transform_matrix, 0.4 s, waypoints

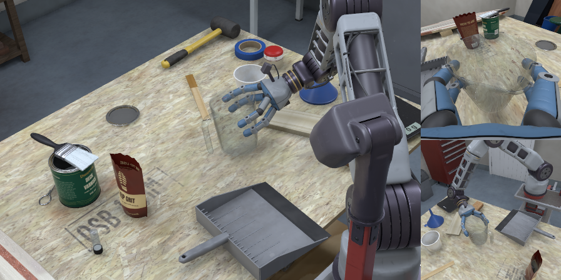R 836 -172 131, 41 83 -38, 88 -46 -6, 109, tips 18 -63 148, 18 62 147, -18 59 147, -18 -59 147. Camera -113 767 1129, 58 -52 -63, -70 -71 -7
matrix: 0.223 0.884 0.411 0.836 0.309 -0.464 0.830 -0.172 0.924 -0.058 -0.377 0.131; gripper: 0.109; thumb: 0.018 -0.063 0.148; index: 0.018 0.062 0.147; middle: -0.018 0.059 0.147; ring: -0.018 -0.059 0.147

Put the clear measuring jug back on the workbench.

matrix: 0.149 0.874 0.462 0.844 0.270 -0.485 0.832 -0.179 0.951 0.001 -0.308 0.100; gripper: 0.094; thumb: 0.018 -0.046 0.149; index: 0.018 0.034 0.149; middle: -0.018 0.031 0.148; ring: -0.018 -0.030 0.147
